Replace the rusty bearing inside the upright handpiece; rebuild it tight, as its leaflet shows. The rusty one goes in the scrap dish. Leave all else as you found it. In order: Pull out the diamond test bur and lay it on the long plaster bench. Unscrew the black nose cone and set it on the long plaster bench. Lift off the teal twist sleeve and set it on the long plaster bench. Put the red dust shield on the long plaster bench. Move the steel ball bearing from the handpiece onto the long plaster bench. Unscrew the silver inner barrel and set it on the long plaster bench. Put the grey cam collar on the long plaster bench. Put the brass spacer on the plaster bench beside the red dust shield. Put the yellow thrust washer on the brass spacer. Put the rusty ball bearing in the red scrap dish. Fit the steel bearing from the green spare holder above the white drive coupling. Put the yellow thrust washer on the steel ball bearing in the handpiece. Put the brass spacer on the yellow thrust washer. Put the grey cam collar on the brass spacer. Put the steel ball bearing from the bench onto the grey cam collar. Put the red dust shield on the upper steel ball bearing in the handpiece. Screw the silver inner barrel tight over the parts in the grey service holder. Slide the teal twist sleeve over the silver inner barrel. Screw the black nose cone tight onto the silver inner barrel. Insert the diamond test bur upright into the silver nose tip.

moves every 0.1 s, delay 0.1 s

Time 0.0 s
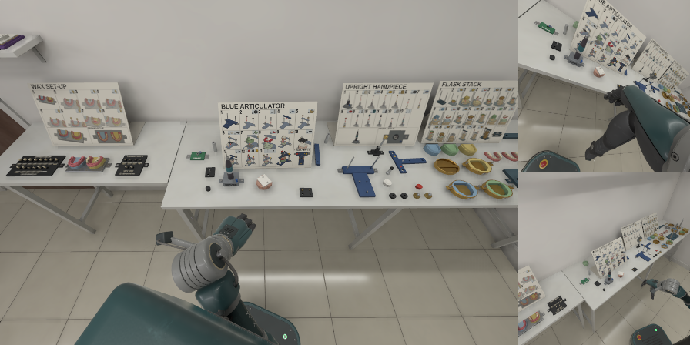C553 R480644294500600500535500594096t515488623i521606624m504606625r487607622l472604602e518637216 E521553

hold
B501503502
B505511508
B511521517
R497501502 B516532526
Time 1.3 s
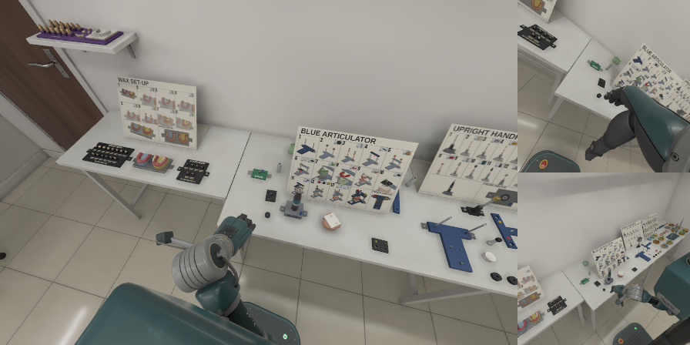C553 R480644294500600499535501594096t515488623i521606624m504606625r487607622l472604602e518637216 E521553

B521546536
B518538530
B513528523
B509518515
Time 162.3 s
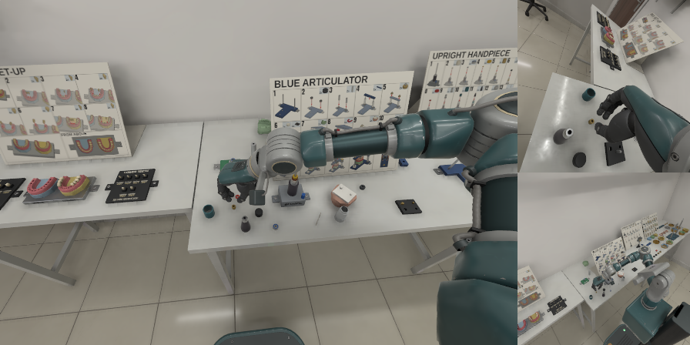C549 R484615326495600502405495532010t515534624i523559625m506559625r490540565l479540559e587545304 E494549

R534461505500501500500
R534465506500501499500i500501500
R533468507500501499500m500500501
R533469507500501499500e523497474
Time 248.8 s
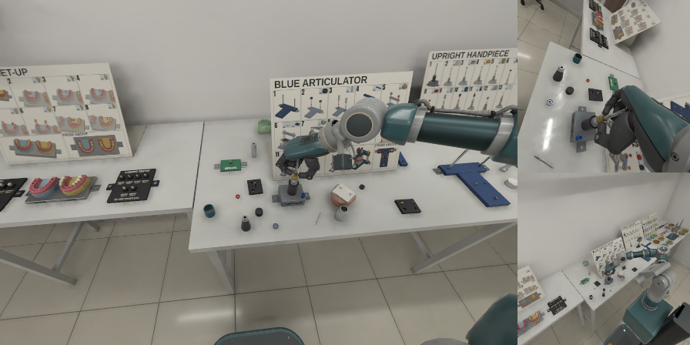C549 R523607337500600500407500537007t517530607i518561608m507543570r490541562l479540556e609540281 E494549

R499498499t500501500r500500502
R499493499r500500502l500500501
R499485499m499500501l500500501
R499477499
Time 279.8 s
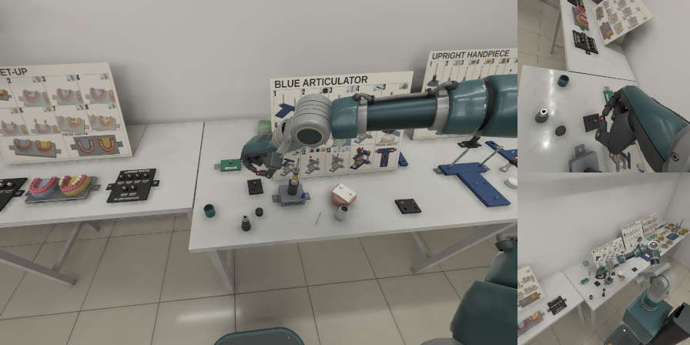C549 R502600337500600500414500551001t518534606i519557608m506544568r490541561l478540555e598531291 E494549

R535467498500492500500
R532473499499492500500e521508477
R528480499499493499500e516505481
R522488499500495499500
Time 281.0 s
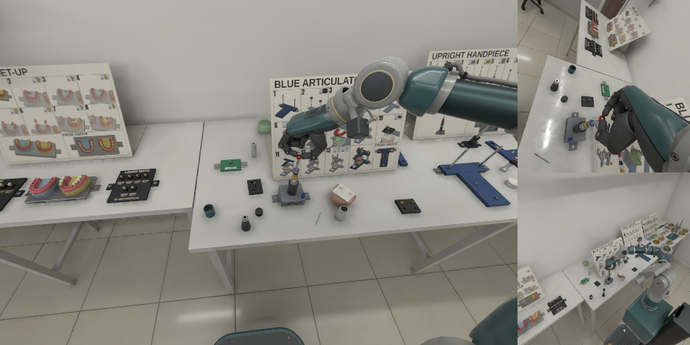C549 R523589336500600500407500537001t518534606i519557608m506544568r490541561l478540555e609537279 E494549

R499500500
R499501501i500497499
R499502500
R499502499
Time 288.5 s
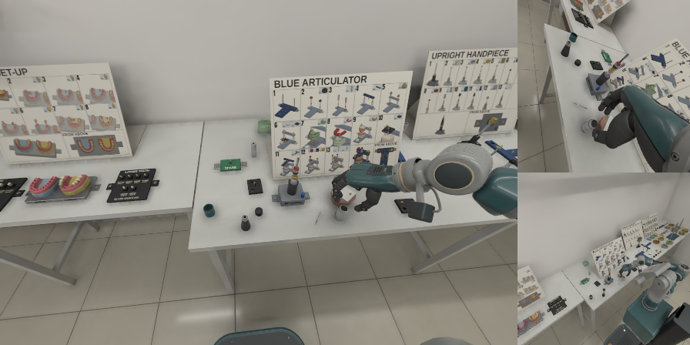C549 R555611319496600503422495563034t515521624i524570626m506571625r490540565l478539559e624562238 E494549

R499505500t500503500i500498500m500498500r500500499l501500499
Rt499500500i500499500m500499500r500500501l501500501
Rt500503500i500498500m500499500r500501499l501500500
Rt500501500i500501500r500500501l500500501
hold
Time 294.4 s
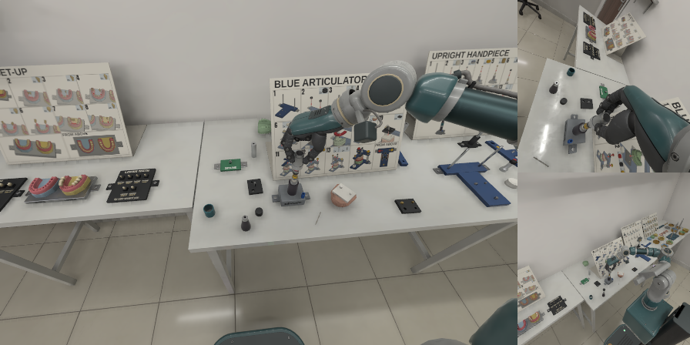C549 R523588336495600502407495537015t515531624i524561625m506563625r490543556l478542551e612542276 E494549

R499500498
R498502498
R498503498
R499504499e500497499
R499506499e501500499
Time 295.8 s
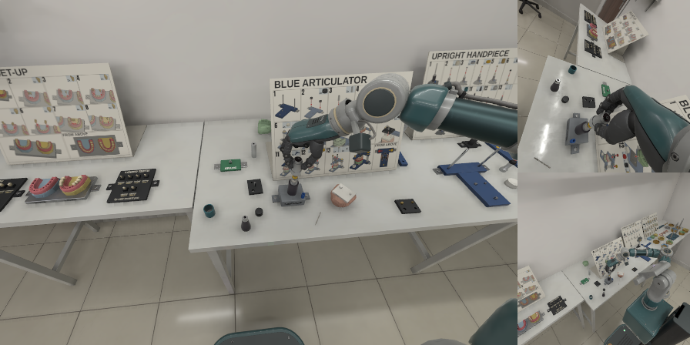C549 R523593335495600502407495537015t516531624i524561625m506563625r490543556l478542551e612542277 E494549

R500507500500464499500
R500507500500455499500e481506529
R499507500500451500500e475505534
R499506500500451501500e471504535
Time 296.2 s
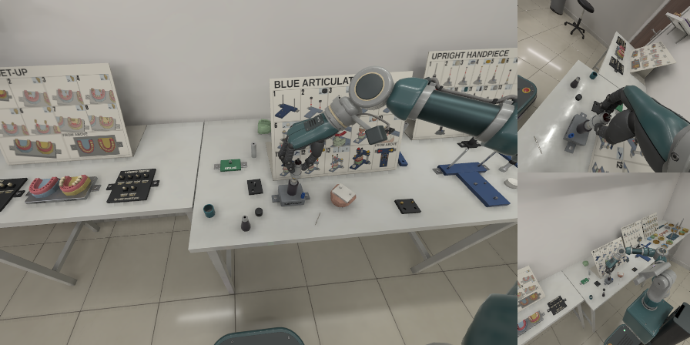C549 R523596335496600499402495480015t516531624i524561625m506563625r490543556l478542551e604546289 E494549

R499506499501451500500e467503535
R499506499501450500500e464501533
R500507500500450499500e461501532
R500507500500451499500e462501528
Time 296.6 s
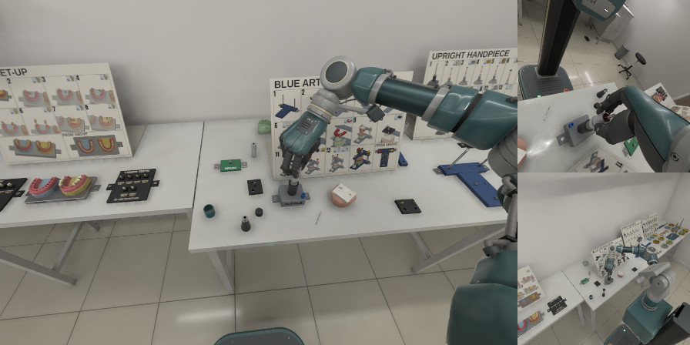C549 R523599335495600497434495425015t516531624i524561625m506563625r490543556l478542551e593546299 E494549

R499507500501451499500
R499506500501452499500e465497520
R499504500501459498500e470487514
R500502500501470498500e477480508
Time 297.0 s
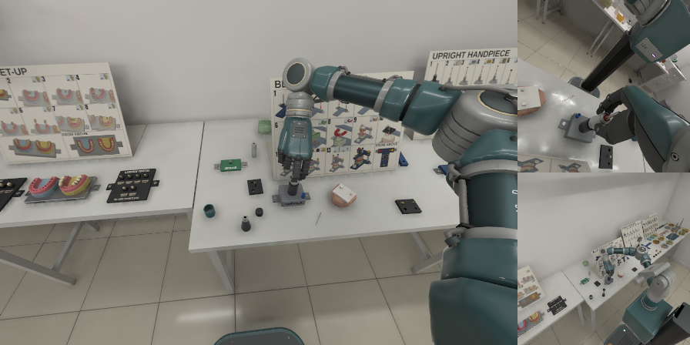C549 R523602336498600494507495400015t516531624i524561625m506563625r490543556l478542551e576544310 E494549

R500502499500483499500
R500502499
R500502499
hold
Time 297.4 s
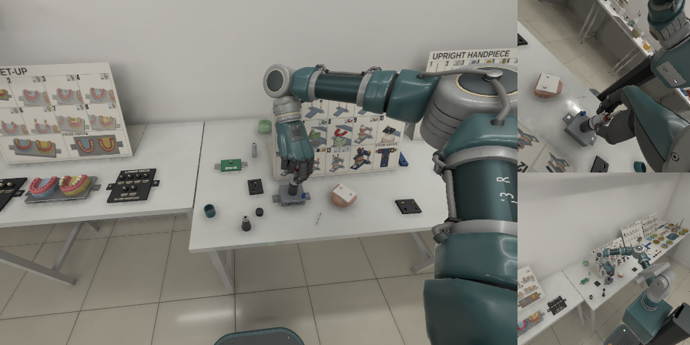C549 R524603336500600494528494404015t516531624i524561625m506563625r490543556l478542551e573541311 E494549

hold
R500499499501513499500
R500499498501526499500e512501495
R500499498500539499500
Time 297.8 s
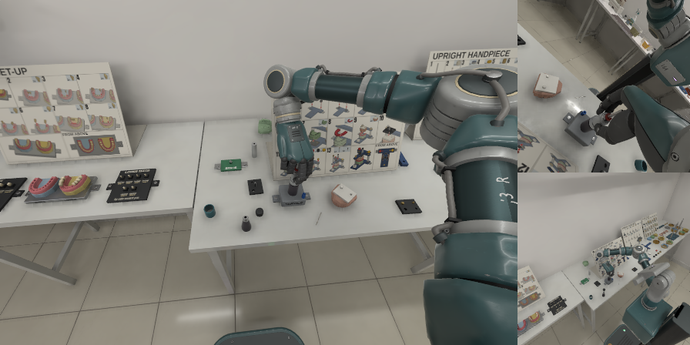C549 R524603336500600495516495401015t515531624i524560625m506563625r490543556l478542551e576542310 E494549

R500499498500549500500e531503484
R500499498500554501500e538500477
R499499497500555500500
R499499497500555500500e541501468
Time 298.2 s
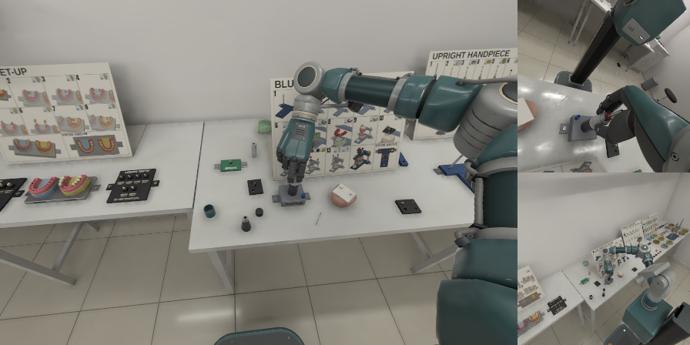C549 R524603335498600495457495410015t515531624i524560625m506563625r490543556l478542551e586542304 E494549

R499499497500554501500
R499499498500554501500e538499461
R499499498500554500500
R498499498501549500500t504516495i498492497m499491496e525493466
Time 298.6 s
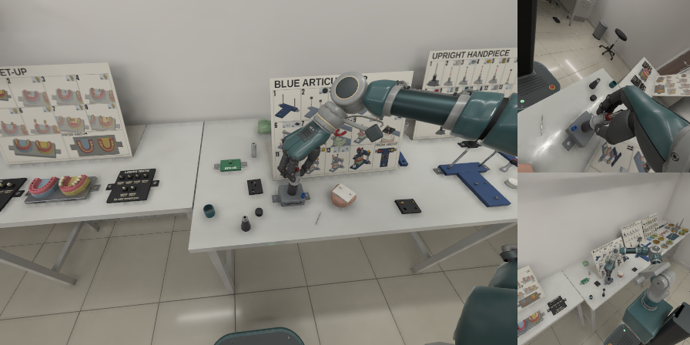C549 R523603335496600498405495468015t515531624i524560625m506563625r490543556l478542551e602542290 E494549

R499499498501544501500
R499499498501540501500e511488478
R498499499501535500500
R498499498500531500500
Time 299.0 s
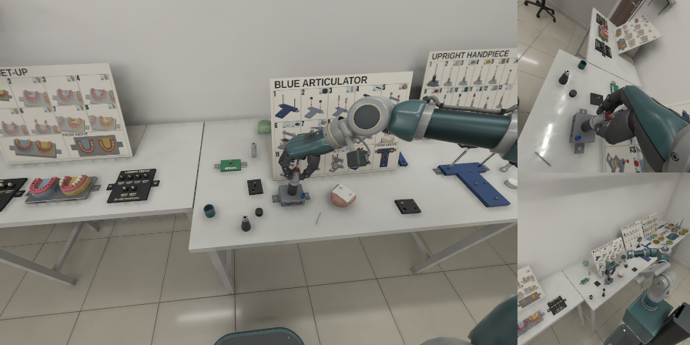C549 R523604335496600501406495534015t516531624i524561625m505563625r490543556l478542551e610538278 E494549

R498499498500529500500e503497494
R498500498500530500500e505511498
R499499498501533500500e501517504
R498499499501535500500e497517511
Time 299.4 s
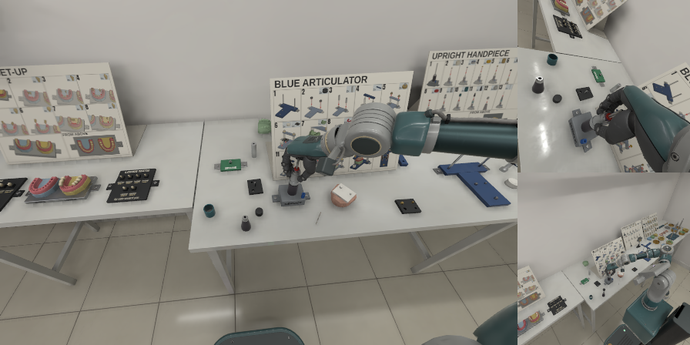C549 R523604335497600503435496576015t516531624i524561625m505563625r490543556l478542551e611538277 E494549

R498499499501539500500e491515519
R499499499500545499500
R499499500500550499500
R498499500500553499500t501515495
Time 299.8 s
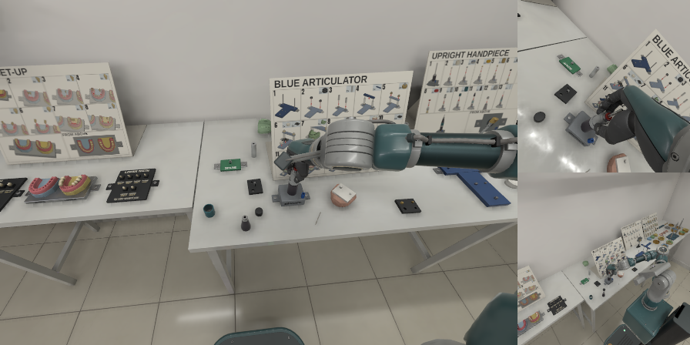C549 R523603336499600504490496599015t517531624i524561625m505562625r490543556l478542551e602539289 E494549

R499499500500554500500e451484542
R499499501500555499500
R499499500500555498500t500516495m501493497e450483531
R500499500500554499500e448476522
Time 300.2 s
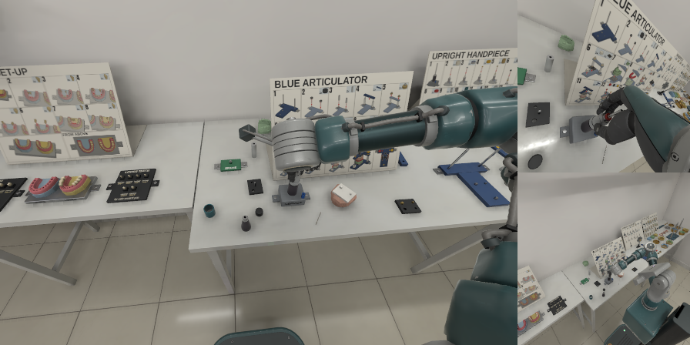C549 R523604336503600503565496576015t516531624i524560625m505562625r490543556l478542551e582534305 E494549

R500499500500549499500t501509498i499496499m500496499e455469512
R500499500499541499500t501501500i500499500m499499500e466478507
R500499499499523500500t501499500i500501500m499500500
R500499498500496500500t501499500i500502500m499501500
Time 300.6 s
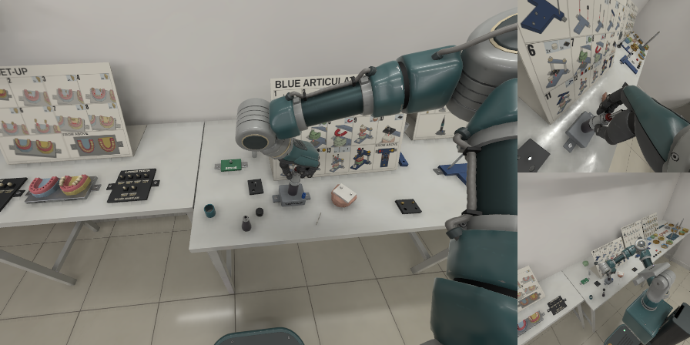C549 R524603336505600501596495526017t515530624i524561625m506563625r490543556l478542551e569525308 E494549

R500499497500473500500t501498500i500503500m500502500e513494492
R500499497500457500500t501498500i500503500m500503500
R500500498500449500500t500496500i500506500m500504500r500499502l500499501
R500500498500446500500t499497500m501504500r500498506l501498505
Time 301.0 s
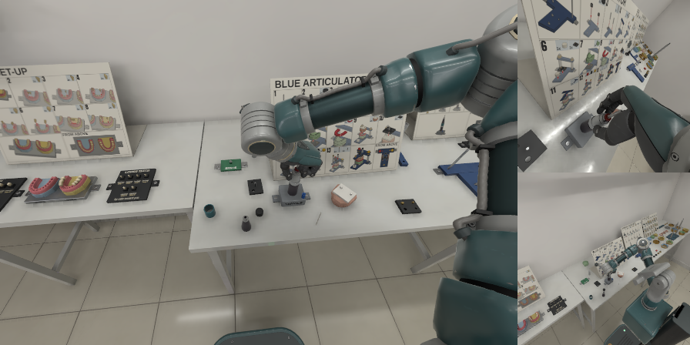C549 R524603336504600503584495553022t516527625i524563625m505565625r490543556l478542551e574523305 E494549

R499500498500446500500t499499500r500499505l500498504
R498500498500446500500t499500500r500499503l500500505
R498499498501446500500r500498503l500499504
R500499499501448501500r500498504l501499504
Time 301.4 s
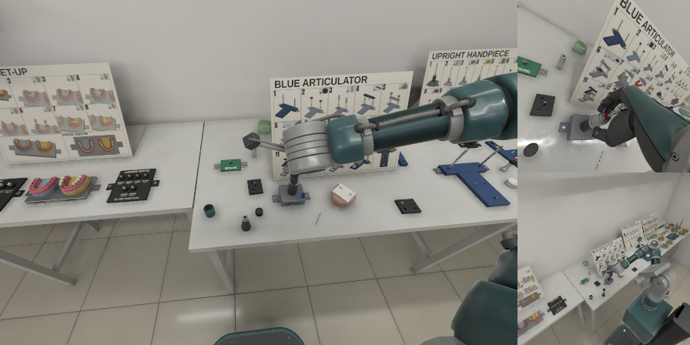C549 R523604336502600504521496598029t515525625i524568625m506569625r490541561l478540555e594527293 E494549

R500499499501452501500
R500499500501459501500
R499499500500464501500r500501501l500500501e514506481
R499499500500467501500r500501501
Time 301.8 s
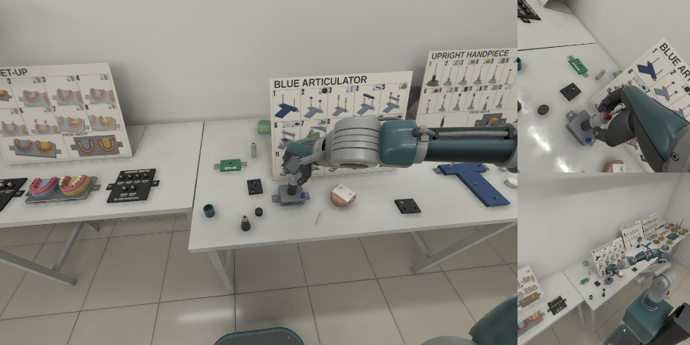C549 R523604335499600504453496588029t515524625i524568625m506569625r490539565l479539559e609535279 E494549

R499499501500468501500r500501501e506509494
R500499501500469501500e505519499
R500499500501469500500e504524503
R500500499501467500500e500525508
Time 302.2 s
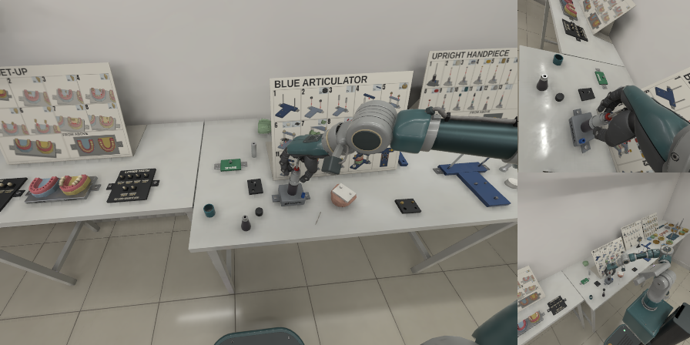C549 R523603336496600502415496552029t515524625i524568625m506569625r490540566l478539560e612541277 E494549

R499500499500462500500e495526515
R499499500500457500500
R499499500500453501500
R498499499500448500500
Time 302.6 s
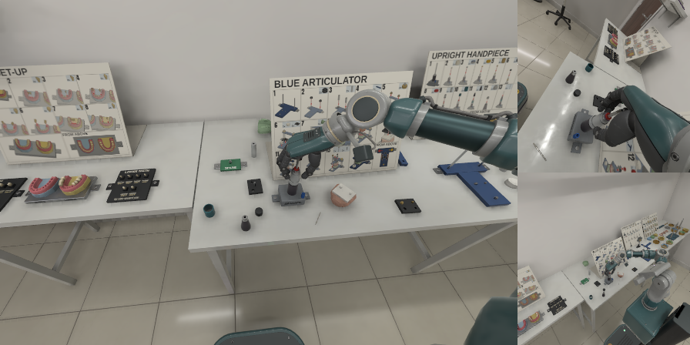C549 R523603336495600500400495505029t515524625i524568625m506569625r490540566l478539560e609548283 E494549

R498500499500446500500
R498500500500446500500e462502538
R499500500500446499500
R499500499501445499500t500503500i500498500m500498500e457493532
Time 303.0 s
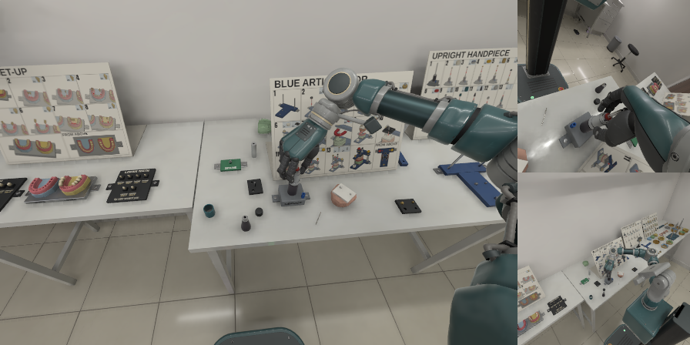C549 R523603336495600496425494434029t515524625i524568625m506569625r490540566l478539560e596551298 E494549

R499500499501445499500t500504500i499499500
R499499500501447498500t500509498i499496499m500496499r500500498l501501498e461490522
R500499500501455498500t500504500i500496500m500496500r500500501l501500500e466479516
R500499499501465498500t499500500m500495500r500500501e473471509
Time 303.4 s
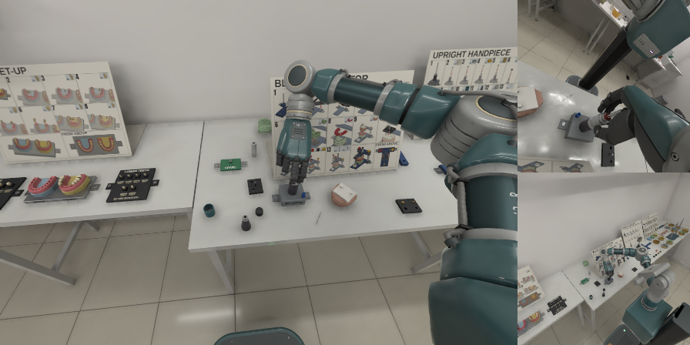C549 R523603335498600494495494400023t515528624i523567625m506567625r490540565l479539559e579548309 E494549

R500499498501480498500i500497500l500500501
R500499499i500496500m500495500
Ri500495500m500495500
Rt500503499i499500500m500499499
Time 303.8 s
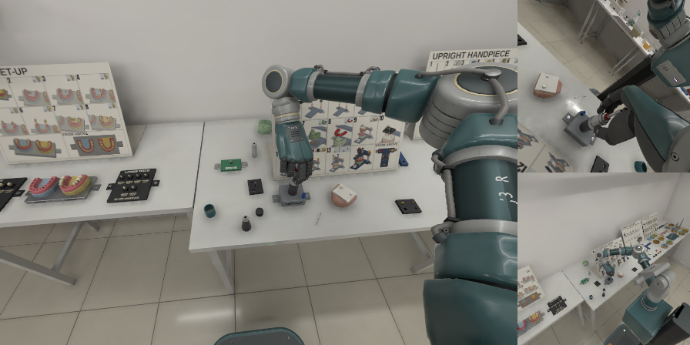C549 R523603336501600495528495404020t515527625i524563625m506562626r490540566l479539560e572541311 E494549

Rt501510498i499498499m500496498r500500498l500500499
Rt502516496i499496498m500494497r500500497l500500497
R499500499500501500500t502518495i499493497m499491496l501500497
R499500499500511500500i499492497m499490496r500500497e504499498
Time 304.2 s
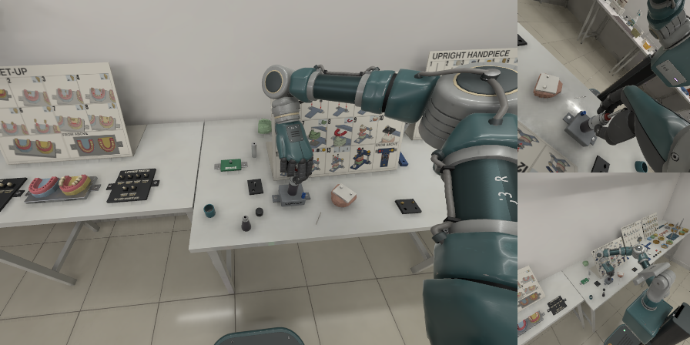C549 R523603336501600495528495404017t515530624i523562625m506562625r490540565l479539559e572541311 E494549

R500500499500523500500t501511497i499494498m500493497r500500497l501501497
R500500498500537500500
R500500498500548500500i499495499r500500497e531502484
R500500499500553500500t501513496i499494499m499492497r500500497l500500498
